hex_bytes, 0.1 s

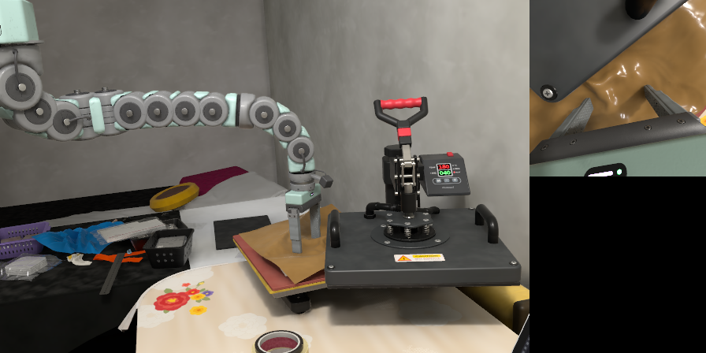R 70 514 1354, 1 100 0, -52 0 -85, 98. Base. Camera 1382, -2 24 97, 100 8 0

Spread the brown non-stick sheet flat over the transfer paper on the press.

7FE8137F37FE80083D1C9800800800
